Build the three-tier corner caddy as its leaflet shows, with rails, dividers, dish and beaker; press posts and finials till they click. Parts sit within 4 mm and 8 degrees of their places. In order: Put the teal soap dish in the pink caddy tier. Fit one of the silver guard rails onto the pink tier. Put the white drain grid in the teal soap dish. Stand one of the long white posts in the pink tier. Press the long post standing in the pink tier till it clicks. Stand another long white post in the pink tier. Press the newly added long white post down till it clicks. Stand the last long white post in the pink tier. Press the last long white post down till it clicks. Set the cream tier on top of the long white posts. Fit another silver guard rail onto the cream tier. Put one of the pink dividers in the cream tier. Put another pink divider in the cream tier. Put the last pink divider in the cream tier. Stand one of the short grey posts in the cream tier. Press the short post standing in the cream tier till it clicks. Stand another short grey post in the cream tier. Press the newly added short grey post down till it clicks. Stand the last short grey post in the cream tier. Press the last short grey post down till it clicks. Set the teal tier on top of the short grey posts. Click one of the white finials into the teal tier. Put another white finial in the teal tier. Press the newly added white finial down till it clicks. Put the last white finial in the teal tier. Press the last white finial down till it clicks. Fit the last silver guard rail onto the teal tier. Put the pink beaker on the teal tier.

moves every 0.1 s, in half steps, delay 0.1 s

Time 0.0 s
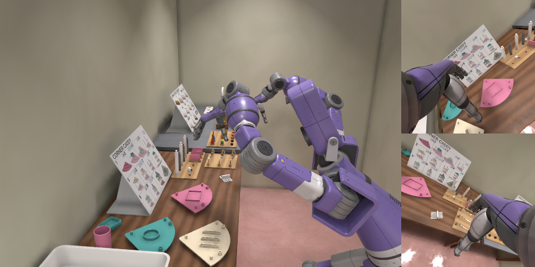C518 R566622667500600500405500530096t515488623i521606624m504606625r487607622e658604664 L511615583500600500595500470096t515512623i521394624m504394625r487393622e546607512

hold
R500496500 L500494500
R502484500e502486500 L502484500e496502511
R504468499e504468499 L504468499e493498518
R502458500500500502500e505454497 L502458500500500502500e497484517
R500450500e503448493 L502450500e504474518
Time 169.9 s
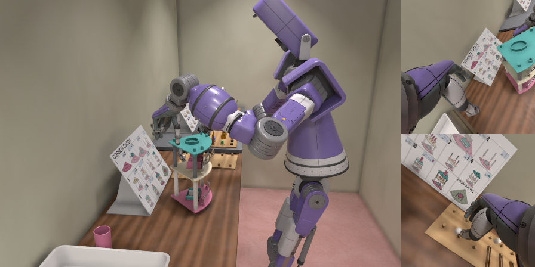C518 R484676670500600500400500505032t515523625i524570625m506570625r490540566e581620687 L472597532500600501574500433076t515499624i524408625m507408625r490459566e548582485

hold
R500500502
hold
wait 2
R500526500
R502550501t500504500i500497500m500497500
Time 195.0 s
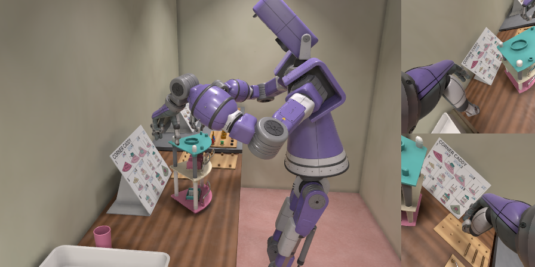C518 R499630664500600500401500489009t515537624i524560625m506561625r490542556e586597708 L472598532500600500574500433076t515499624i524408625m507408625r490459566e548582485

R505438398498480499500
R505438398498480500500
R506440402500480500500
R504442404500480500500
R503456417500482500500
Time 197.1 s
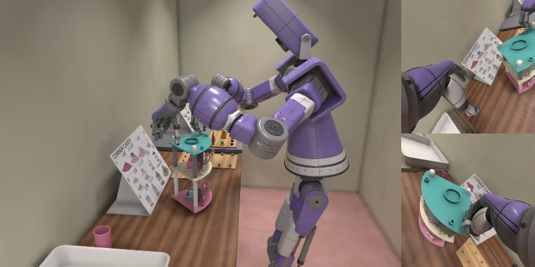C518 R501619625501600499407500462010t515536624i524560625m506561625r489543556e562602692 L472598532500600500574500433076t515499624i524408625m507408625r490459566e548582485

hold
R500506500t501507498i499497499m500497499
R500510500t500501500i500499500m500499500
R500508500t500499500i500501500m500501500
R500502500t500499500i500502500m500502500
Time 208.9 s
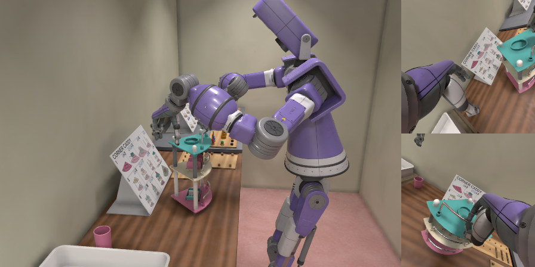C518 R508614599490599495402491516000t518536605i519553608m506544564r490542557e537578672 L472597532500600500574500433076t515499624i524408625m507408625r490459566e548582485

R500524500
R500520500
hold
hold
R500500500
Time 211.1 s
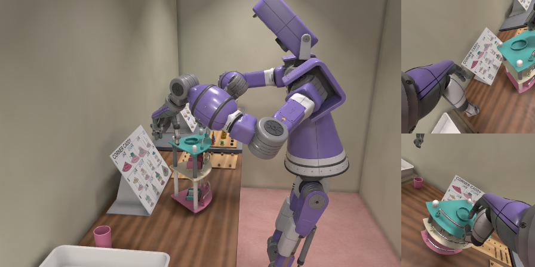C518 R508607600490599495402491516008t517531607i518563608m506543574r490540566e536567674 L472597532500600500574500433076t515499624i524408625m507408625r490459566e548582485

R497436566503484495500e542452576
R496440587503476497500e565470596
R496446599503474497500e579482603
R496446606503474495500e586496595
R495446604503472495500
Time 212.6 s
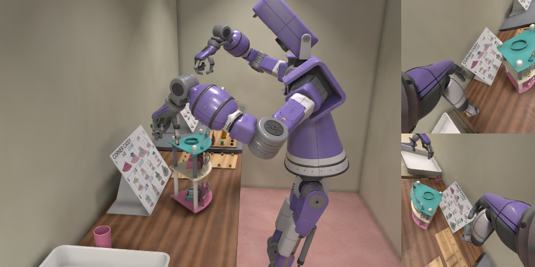C518 R505565668500600499411500455008t517531607i518563608m506544574r490540566e579557714 L472598532500600500574500433076t515499624i524408625m507408625r490459566e548582485

hold
R500502500 L500502500
R496514501501500498500e490512500 L498514500500502498500e496510501
R492532500501500496500e478536503 L498534500499502496500e491528498
R492548500499500496500e471560507 L498550500499500496500e488546494
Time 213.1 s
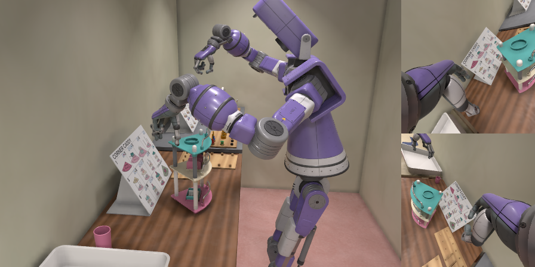C518 R505566669501600500411501455008t517531607i518563608m506544574r490540566e579558714 L472599532500600500574500432076t515499624i524408625m507408625r490459566e547583485

R498550500e476570510 L498552500e491552490
R502552500500500500500e481570508 L500550500500500500500e495552489
R504544499e481562506 L502542500e496546491
R502538500e482556504 L502538500e496544491
R500534500e482552504 L500532498e496542493
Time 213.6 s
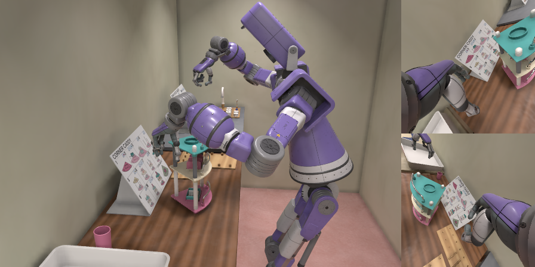C518 R504581669503600499411502455008t517531607i518563608m506544574r490540566e572576716 L472614532503600499573497432076t515499624i524408625m507408625r490459566e545596483

R502534500e484552504 L500534500500500502500e496540493
R502534500e484552502 L500534500e497542495
R502532500500498502500e484550502 L502530500e495540495
R502534500e484552502 L500534500e497540495
R502532500e484552500 L500532500500500502500e497540497
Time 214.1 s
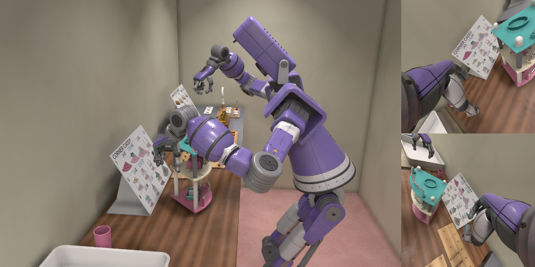C518 R505592669502600500411502454008t517531607i518563608m506544574r490540566e567593717 L472624532502600500574498432076t515499624i524408625m507408625r490459566e544610481

R502532500500500502500e485548499 L500532500e499538496
R502524500e483544498 L500524500e495534497
R504514499e479534497 L502512500500500502500e494528499
R502502500e485520497 L500502500
L500498500
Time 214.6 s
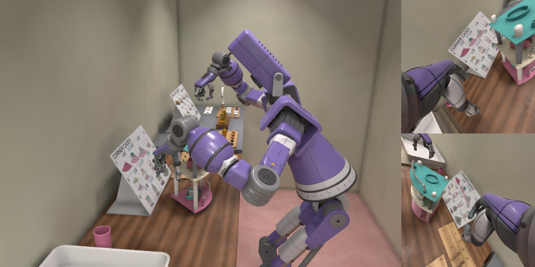C518 R505598669500600500411500454008t517531607i518563608m506544574r490540566e563603716 L472630532500600500574500432076t515499624i524408625m507408625r490459566e543617480

hold
R500504500500500500500
hold
L491506498500496500500
L473516490500488500500
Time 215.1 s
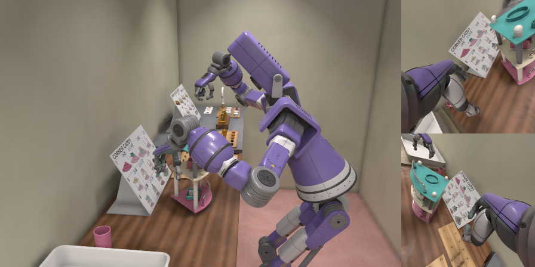C518 R505598669500600500411500454008t517531607i518563608m506544574r490540566e563603716 L472630532500600500574500432076t515499624i524408625m507408625r490459566e543618480

L449528483500480500500
L422540475500468500500
L404548469500460500500
L397554464500456500500
L395556465498456500500
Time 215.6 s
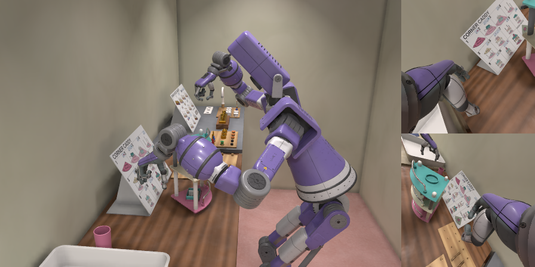C518 R505598669500600500411500454008t517531607i518563608m506544574r490540566e563603716 L453640525501600501589500455076t515499624i524408625m507408625r490459566e533624488

L395554465499456502500
L393554463499454502500
L395554465499456502500
L404552469499458502500
L420550473499466502500
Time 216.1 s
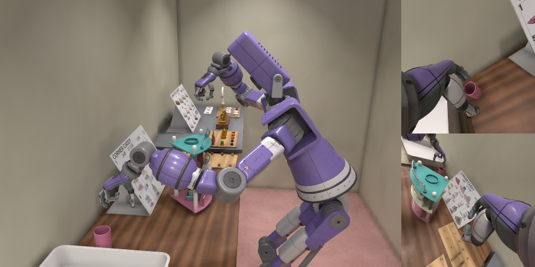C518 R505598669500600500411500454008t517531607i518563608m506544574r490540566e563603716 L424655515501600501600499495076t515499624i524408625m507408625r490459566e517625505

L444548482497476503500
L471546490497488503500
R500500500 L491534496499494502500
L500518498
hold
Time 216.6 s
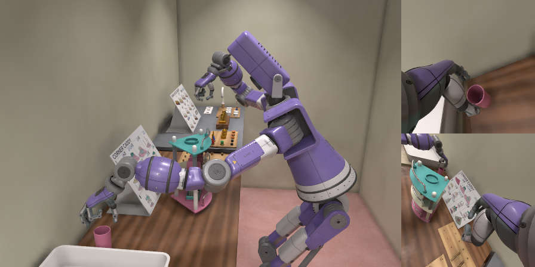C518 R505598669500600500411500454008t517531607i518563608m506544574r490540566e563603716 L414666512501600501599499511076t515499624i524408625m507408625r490459566e512625513

hold
hold
hold
L498516500
L498532500
L498542500498502500500
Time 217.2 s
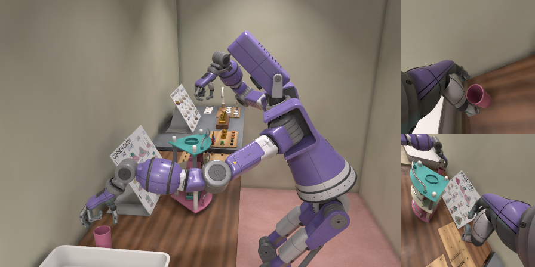C518 R505598669500600500411500454008t517531607i518563608m506544574r490540566e563603716 L414668512500600500599499511076t515499624i524408625m507408625r490459566e512626514

L498546500t500495501i500503500m500503500
L498538500t500493501i500505500m500505500
L500528500i500505500
L500514500i500505500m500505500
L500506500t499497500i500505500m500505500
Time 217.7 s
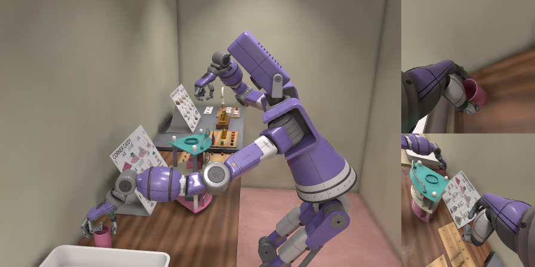C518 R505598669500600500411500454008t517531607i518563608m506544574r490540566e563603716 L414677512500600500599500510066t516493625i524412625m507412625r490459566e512628516

Li500505500m500505500
Lt500498500i500505500m500505500
Lt500497500i500505500m500505500
Li500505500m500505500
Lt500497500i500505500m500505500
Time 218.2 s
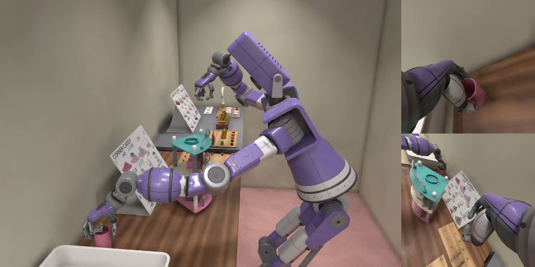C518 R505598669500600500411500454008t517531607i518563608m506544574r490540566e563603716 L414678512500600499599500510055t515489625i524420625m506420625r490459566e512628516

Lt500496500i500505500m500505500
Lt500498500i500501500m500501500
Lt500492499i499502500m500503499r500500499
L500496500t501486498i499505499m500505498r500500497
L500476500t501485498i499506499m500506498
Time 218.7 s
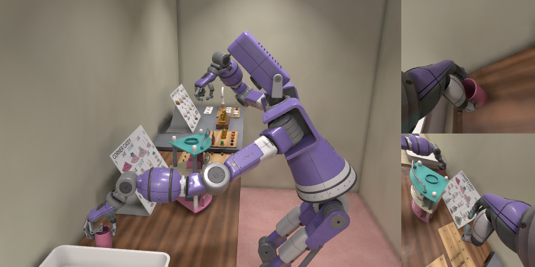C518 R505598669500600500411500454008t517531607i518563608m506544574r490540566e563603716 L414678512500600499599500510051t515488625i524422626m506422625r490459565e512628516

L500450502t501485498i499509499m500509498r500500497
L506416507500504502500r500500497
L516394517500508500500
L531388536500518500500r500499497e510474465
L545398553500526500500
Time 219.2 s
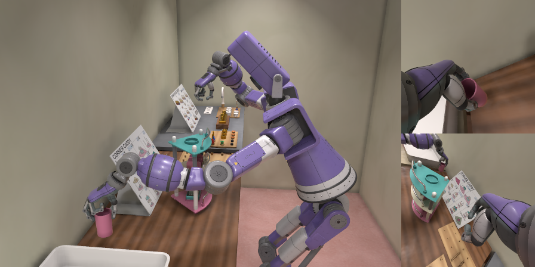C518 R505598669500600500411500454008t517531607i518563608m506544574r490540566e563603716 L417655516499600499600501503050t515488624i523423626m506423625r490459560e514624509

L561412568501534498500i500508499r500499497
L570428578501540498500
L572434582501544498500
L573438584501544498500r500499498
L573438586501544498500
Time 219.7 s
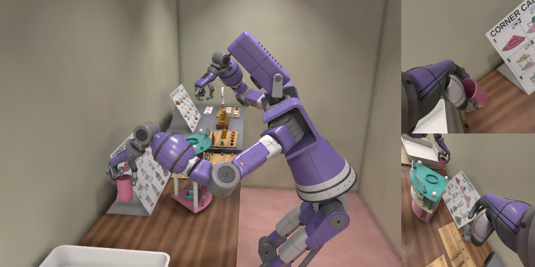C518 R505598669500600500411500454008t517531607i518563608m506544574r490540566e563603716 L436634537499600499594501467050t515488624i524424626m507423625r490458557e518622503

L575440585501544498500
L576438587501544498500
L576436589500544498500
L574436588500544498500
L573438586501544498500e472470529
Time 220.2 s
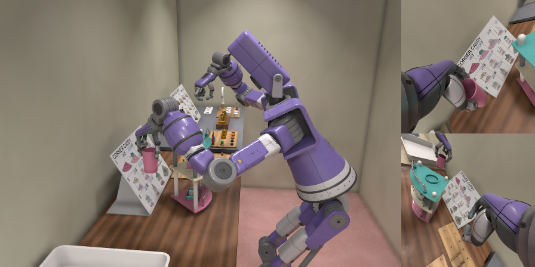C518 R505598669500600500411500454008t517531607i518563608m506544574r490540566e563603716 L454619558499600499576500435050t515488624i524424626m507423625r490457556e515620505

L576438587501544498500e472454523
L576438587501544498500e475442518
L573438586501544498500e474442529
L574436588501544498500e472440539
L573440584501542498500e471448552
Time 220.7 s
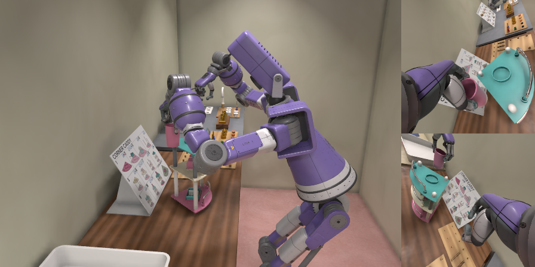C518 R505598669500600500411500454008t517531607i518563608m506544574r490540566e563603716 L477600584499600499540499408050t515488624i524424626m507423625r490457556e506604515

L567450577501538498500e475454553
L557480567502534500500e487468532
L545512553502528500500
L525534529501516498500
L509542510
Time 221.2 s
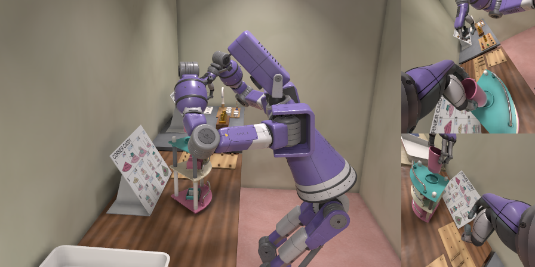C518 R505598669500600500411500454008t517531607i518563608m506544574r490540566e563603716 L490598600500600499513499401050t515488624i524424626m507423625r490457556e503600523

L500526500
L500510500
hold
hold
hold
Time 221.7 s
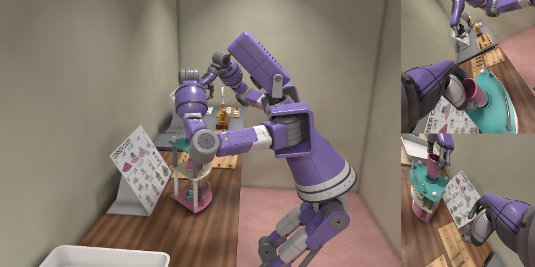C518 R505598669500600500411500454008t517531607i518563608m506544574r490540566e563603716 L491601600500600500513500401050t515488624i524424626m507423625r490457556e503602522

hold
L500510502502500500500
L501520504504500499500
L499526502
L498526500
L500522500
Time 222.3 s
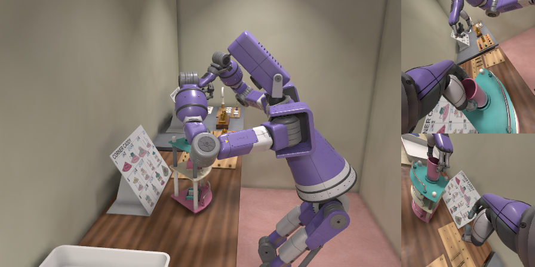C518 R505598669500600500411500454008t517531607i518563608m506544574r490540566e563603716 L491605601501600502513501401050t515488624i524424626m507423625r490457556e504605521

L500516500
L500510500
hold
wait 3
L500500498t501492499i499504499m500504499
Lt500501500i500501500m500501500
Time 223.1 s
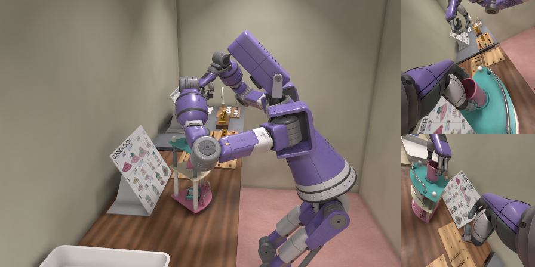C518 R505598669500600500411500454008t517531607i518563608m506544574r490540566e563603716 L490609601501600501513501401050t515488624i524424626m507423625r490457556e504608520

L500500500i500499500m500499500
Lt500501500i500498500m500498500
Lt500501500i500497500m500497500
Lt500502500i500497500m500497500
Lt500508500i500490500m500491500r500501504
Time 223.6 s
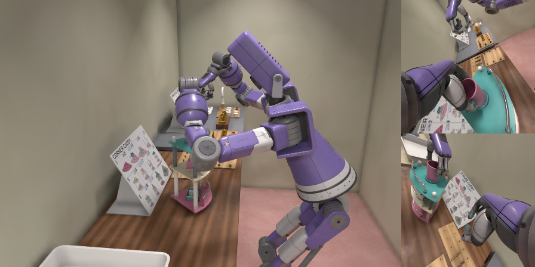C518 R505598669500600500411500454008t517531607i518563608m506544574r490540566e563603716 L490609600501600501513501401055t515490624i524421625m507420625r490457556e504608520

Li500489500m500490500r500502506
Lt500505500r500502508
Lt500501500i499496500
L500496500r500501504
L500478500
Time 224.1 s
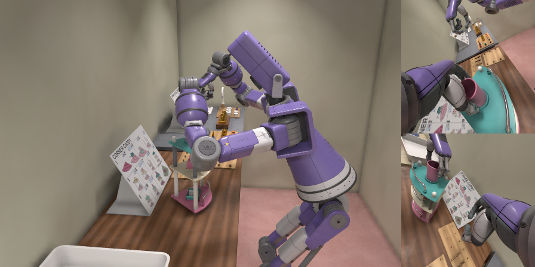C518 R505598669500600500411500454008t517531607i518563608m506544574r490540566e563603716 L490608600501600501513501401072t515497624i524409626m507410625r490460564e504607520

L502460500
L501446496r500500501
L504444489
L509460469
L516482447
